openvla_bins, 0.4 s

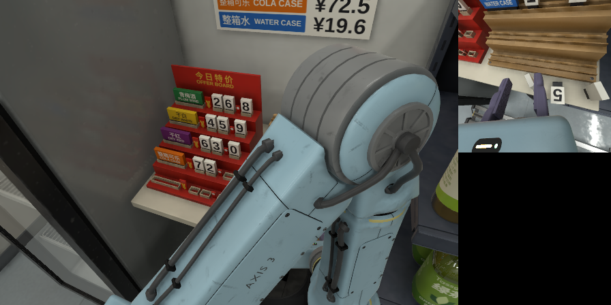R 188 174 634, 10 -25 96, 99 -4 -11, 39. Base. Camera 678, -11 -72 -69

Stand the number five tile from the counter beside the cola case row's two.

164 171 125 159 153 146 138 128 128 128
